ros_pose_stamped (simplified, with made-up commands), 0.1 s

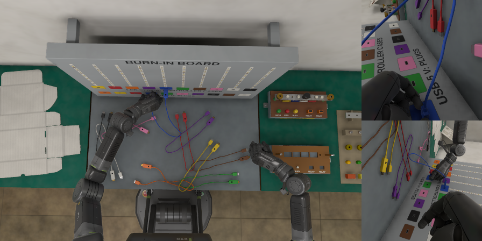R 386 -361 167, 81 0 -59, 0 100 0, 16, tips 15 25 124, 15 69 125, 6 44 74, -10 40 66, -21 39 60. L 614 97 81, 81 -1 -58, 2 100 1, 8, tips 19 -30 107, 18 -60 108, 6 -46 63, -10 -43 56, -22 -42 51. Base. Camera 339 -29 1275, 13 -1 -99, 1 -100 1
right_pose: {position: {x: 0.3864, y: -0.3607, z: 0.1669}, orientation: {x: -0.001, y: 0.891, z: -0.001, w: 0.454}}
right_gripper: {position: 0.0161}
right_thumb: {thumb_x: 0.0146, thumb_y: 0.0249, thumb_z: 0.1243}
right_index: {index_x: 0.0152, index_y: 0.0686, index_z: 0.1253}
right_middle: {middle_x: 0.0064, middle_y: 0.0436, middle_z: 0.0741}
right_ring: {ring_x: -0.0096, ring_y: 0.0404, ring_z: 0.0659}
right_little: {little_x: -0.0209, little_y: 0.0386, little_z: 0.0598}
left_pose: {position: {x: 0.6139, y: 0.0972, z: 0.0810}, orientation: {x: 0.011, y: 0.889, z: 0.002, w: 0.457}}
left_gripper: {position: 0.0078}
left_thumb: {thumb_x: 0.0191, thumb_y: -0.0300, thumb_z: 0.1071}
left_index: {index_x: 0.0182, index_y: -0.0600, index_z: 0.1080}
left_middle: {middle_x: 0.0063, middle_y: -0.0456, middle_z: 0.0626}
left_ring: {ring_x: -0.0098, ring_y: -0.0431, ring_z: 0.0561}
left_little: {little_x: -0.0217, little_y: -0.0416, little_z: 0.0507}
base: {forward: 0.0000, left: 0.0000, turn_left: 0.000}

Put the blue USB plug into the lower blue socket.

right_pose: {position: {x: 0.4113, y: -0.3176, z: 0.1682}, orientation: {x: 0.013, y: 0.897, z: 0.007, w: 0.442}}
right_gripper: {position: 0.0167}
right_thumb: {thumb_x: 0.0148, thumb_y: 0.0250, thumb_z: 0.1243}
right_index: {index_x: 0.0148, index_y: 0.0684, index_z: 0.1252}
right_middle: {middle_x: 0.0063, middle_y: 0.0438, middle_z: 0.0734}
right_little: {little_x: -0.0207, little_y: 0.0387, little_z: 0.0599}
left_pose: {position: {x: 0.5864, y: 0.1039, z: 0.0991}, orientation: {x: 0.011, y: 0.889, z: 0.002, w: 0.457}}
left_gripper: {position: 0.0138}
left_thumb: {thumb_x: 0.0181, thumb_y: -0.0250, thumb_z: 0.1071}
left_index: {index_x: 0.0172, index_y: -0.0670, index_z: 0.1080}
left_middle: {middle_x: 0.0063, middle_y: -0.0446, middle_z: 0.0646}
left_ring: {ring_x: -0.0098, ring_y: -0.0421, ring_z: 0.0571}
left_little: {little_x: -0.0217, little_y: -0.0406, little_z: 0.0517}
base: {forward: 0.0001, left: 0.0000, turn_left: 0.000}
